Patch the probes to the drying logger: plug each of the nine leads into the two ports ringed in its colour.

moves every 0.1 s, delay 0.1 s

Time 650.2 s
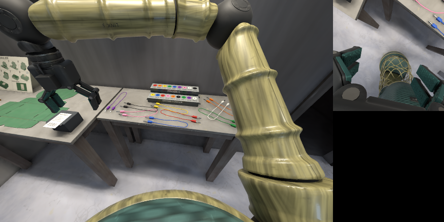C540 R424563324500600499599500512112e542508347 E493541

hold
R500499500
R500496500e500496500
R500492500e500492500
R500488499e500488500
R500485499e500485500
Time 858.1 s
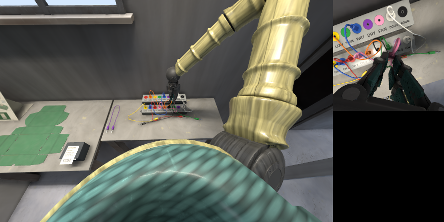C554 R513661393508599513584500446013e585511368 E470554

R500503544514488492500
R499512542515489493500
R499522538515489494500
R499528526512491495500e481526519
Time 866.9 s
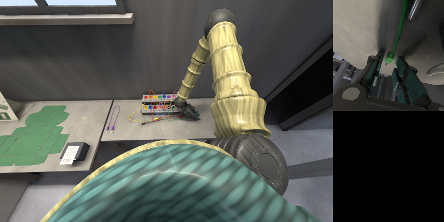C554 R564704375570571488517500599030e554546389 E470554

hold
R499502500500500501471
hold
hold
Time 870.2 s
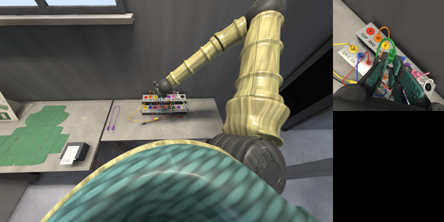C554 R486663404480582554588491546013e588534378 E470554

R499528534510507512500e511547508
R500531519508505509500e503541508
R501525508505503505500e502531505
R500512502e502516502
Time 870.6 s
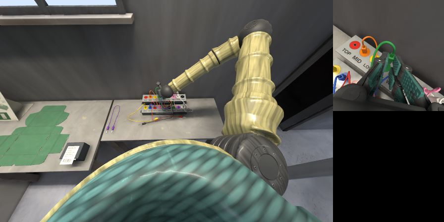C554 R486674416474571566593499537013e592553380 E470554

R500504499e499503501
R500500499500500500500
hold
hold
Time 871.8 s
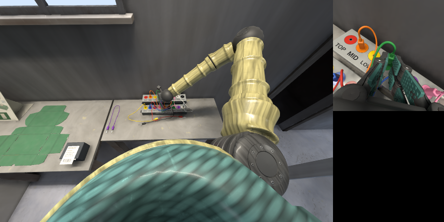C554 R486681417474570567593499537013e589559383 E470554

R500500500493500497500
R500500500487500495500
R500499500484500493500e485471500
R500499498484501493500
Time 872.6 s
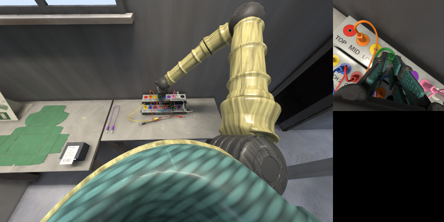C554 R486681417485592537593500537014e577541383 E470554

R499506500491501495500
R500513500
R501520500
R501521500498500500500
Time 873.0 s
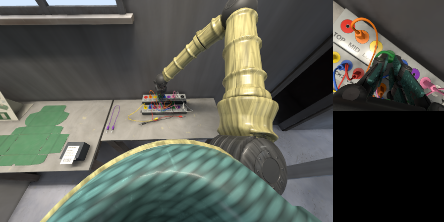C554 R486682418490595528593499537014e567534384 E470554

R500515500
hold
R500513500
hold
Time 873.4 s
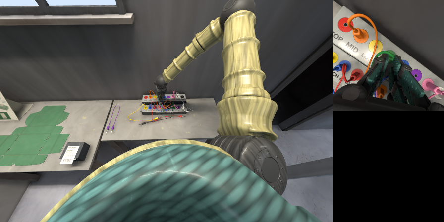C554 R486684418490595529593499536013e566536385 E470554

R500512500
R500507500e500505502
R500501500498500499510
R500500500
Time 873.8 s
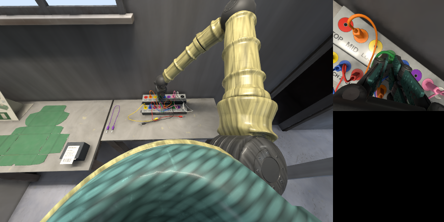C554 R486684417490595528593499536013e567536384 E470554

hold
R499500499499500500500
R500500497
R503499490
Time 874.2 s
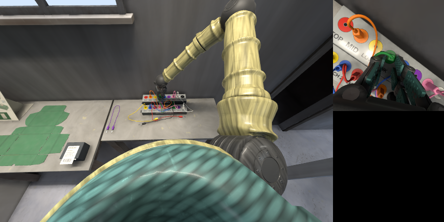C554 R486684417491596527593499536023e567536384 E470554

R507497482
R509496478
R509494478
R506484483
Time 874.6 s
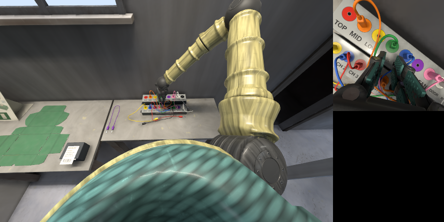C554 R489683409490596527593499536023e570535383 E470554

R504473488e516483490
R503467490
R500468490499500500540
R489474487495501499540
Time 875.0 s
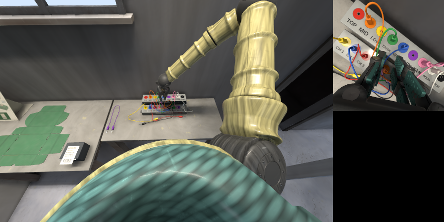C554 R491671404490596527593499536023e577528379 E470554

R476481483491502498540e479484498
R462488479487503497538e467492504
R455493476485504496500e461500509
R451497475485504497500
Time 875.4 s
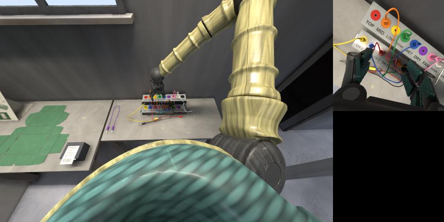C554 R479663396494599513594502533080e570521378 E470554

R451500476484504497500
R451502476484504497500
R452504477485504498500
R451506477484504498500
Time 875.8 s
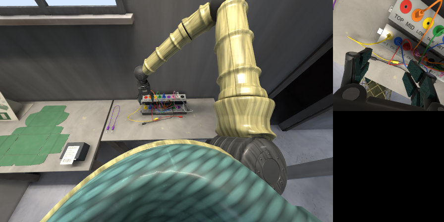C554 R458664386499600491596503526080e553527383 E470554

R452508477484504497500
R451510478484504497500e459532508
R451511478485504498500
R451512478485504498500
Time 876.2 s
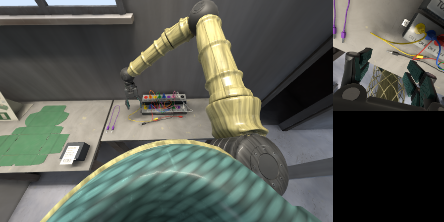C554 R437667376503595468598504520080e536540387 E470554

R453513478484504498500
R453515479484504498500e459541500
R454518480485505497500
R453519480485505497500
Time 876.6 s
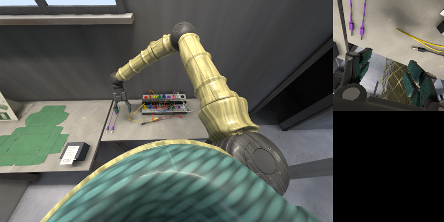C554 R416673367504584446599504513080e518557388 E470554

R455521480485504498500
R457523481485504498500
R459525483485505497500
R467526486488504498500e474553485
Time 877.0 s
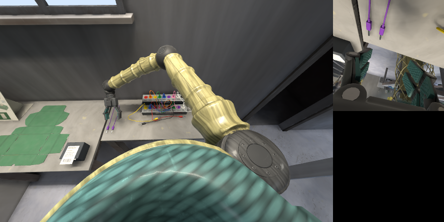C554 R397682358504569428600501506080e500578385 E470554

R478523490493503499500e486549489
R490514495497502500500
R498505499
hold
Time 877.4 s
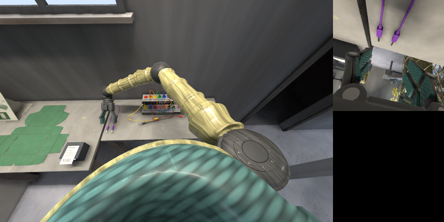C554 R389689354502561421600500502080e492597379 E470554

hold
hold
hold
R501500501
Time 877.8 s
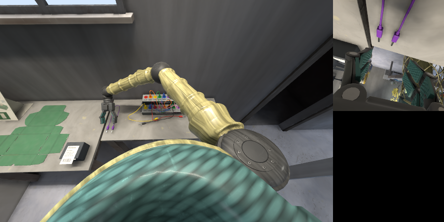C554 R389689355502562421600500502080e493597379 E470554

R501500501
hold
hold
R501510500496500500460e500519496
R501520500493500500460e500539491
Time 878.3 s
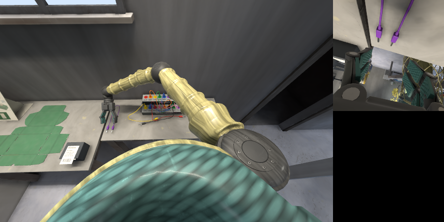C554 R389689355502562421600500502080e493597380 E470554

R502528500491500499460e499550486
R501529500490500499467e495549481
R501524499491501500500e492535484
R500516498495501500500e493519489
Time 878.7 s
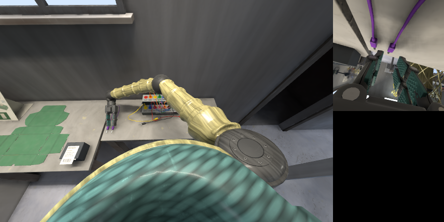C554 R390700355502551414600500502029e492616374 E470554

R500509499498500500500e495509494
R500505500
hold
hold
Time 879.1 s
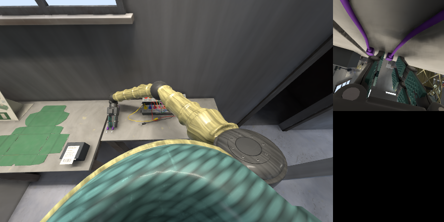C554 R389704355502546411600500502029e489621371 E470554

R500503500501500500490
R500503500501500500490
R500503500500500500490
R500503499500500500490
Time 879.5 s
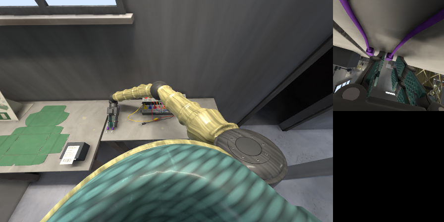C554 R389704356502547412600500502020e489621371 E470554

R500503499501500500490
R500503499501500500493
R500503499501500500493
R500503499501500500493
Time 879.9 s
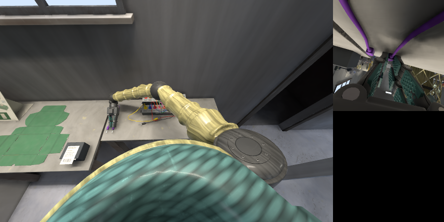C554 R389704356502546411600500502013e489622371 E470554

R506496499
R517485499
R531477499502500500500
R544478498505500500500
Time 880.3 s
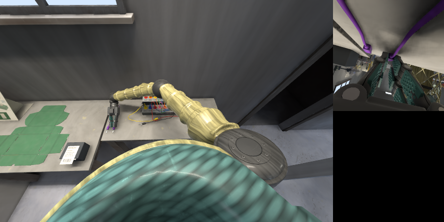C554 R393702355502547412600500502013e495619374 E470554

R551482497508500500500
R553485497509500500500
R553489497510500500500e556468519
R554491496510500500500e555469515
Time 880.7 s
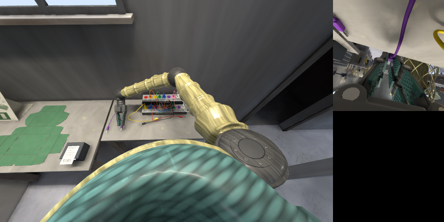C554 R413694354501557418600500502013e519607386 E470554

R555492496510499500500e554470511
R555493496510499500500e551471508
R555494497510500500500e550471505
R554495496510500500500e549473502
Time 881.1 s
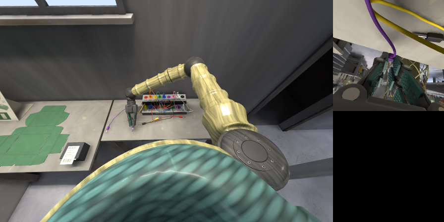C554 R437691352501569428600500502013e542594391 E470554

R555495496510499500500e550475499
R555496496510499499500e549478496
R555496496510500499500
R554497496510500500500
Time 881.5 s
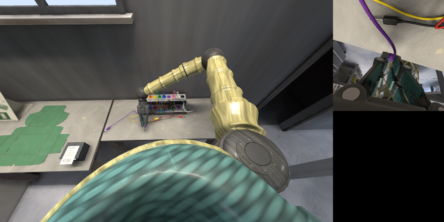C554 R460689351501579439600500502013e564583390 E470554

R554498496510499500500
R554498496510499499500
R554498496510500499500
R554498496510500500500
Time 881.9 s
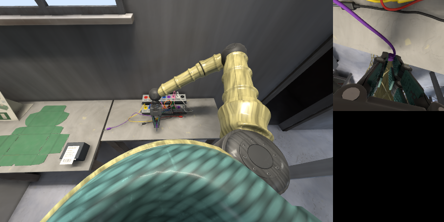C554 R484689349501588452600500502013e586576385 E470554

R554499497510500500500
R555499497510500499500
R554499498510500499500e557500465
R554499498510500499500e561506458
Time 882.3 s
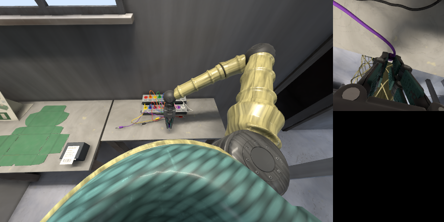C554 R507688348500594466600501502013e611572374 E470554

R553498499510500499500
R551498500510500499500
R549498501510499499500
R547498502509499499500
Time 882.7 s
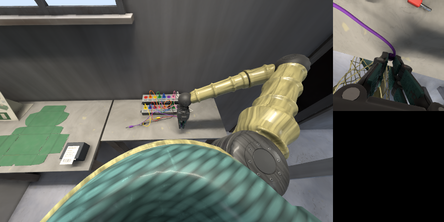C554 R530687347500598480600501502013e637575353 E470554

R545498503509500499500
R545498504509500500500
R547497506509500500500e538516427
R548495508509500499500e532513427
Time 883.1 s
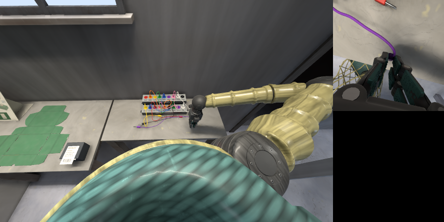C554 R550686348499600493600501503013e658583324 E470554

R549493511510500499500e525511427
R535490518511500499500e517509445
R508486528511500499500e503503489
R481484535511500499500
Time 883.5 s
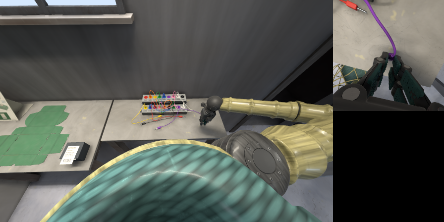C554 R569683354499600507600501503013e669588295 E470554

R463487535511500500500
R455488533511500500500
R455489530511500500500
R455491531512500501500
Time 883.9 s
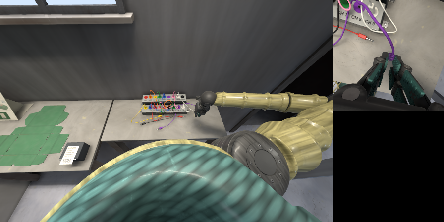C554 R556677368500597523600499503013e663585313 E470554

R456495533511500501500
R458499535511500501500
R461505537511500501500
R468513532509500501500
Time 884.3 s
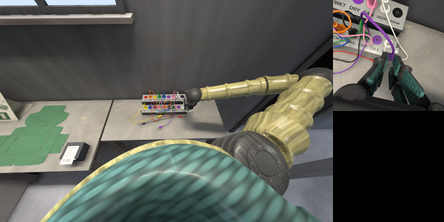C554 R537675383500592539600500502013e648577341 E470554

R479519522506500500500
R489518512
R496510504
R499502500501499501500
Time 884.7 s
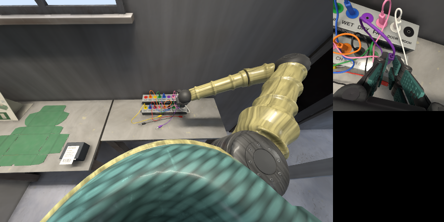C554 R527682393500588547600499502013e633574357 E470554

R500500499
R500500499500500500500
R500500500
R501499500
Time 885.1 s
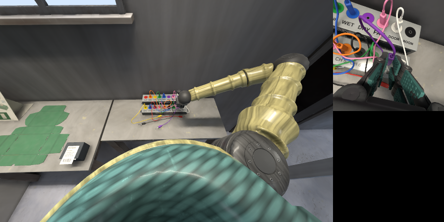C554 R527683394498588548600500503013e633574357 E470554

R509498495500500499500
R518495491499500499500
R515482492
R504470497
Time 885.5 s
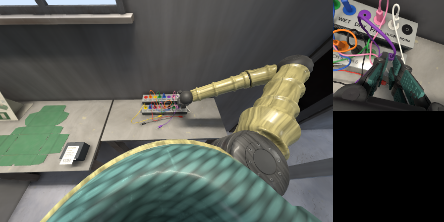C554 R531682392499588547600499503013e638575353 E470554

R488478501
R478495504
R482514505
R493526505e483503517
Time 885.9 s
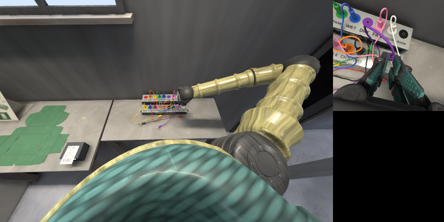C554 R528674392499588547600499503013e637573353 E470554

R501525503e492507508
R503516501
R501507499
hold
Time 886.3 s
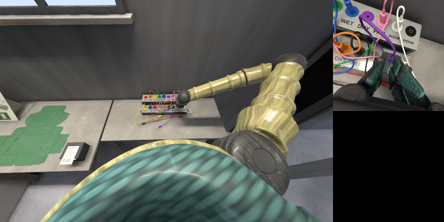C554 R527684393499588547600499503013e632575358 E470554

R500500499
hold
R500500500
R499502501
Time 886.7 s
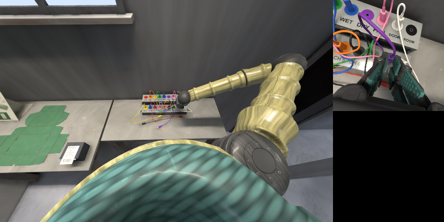C554 R527685393499588547600499503013e632575358 E470554

R498505501
hold
R500502499
R508501493
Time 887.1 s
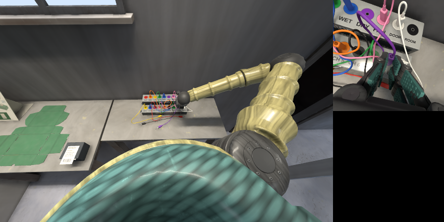C554 R527686394500588547600499503013e631575359 E470554

R517500487
R522500483
R520500485
R504498497
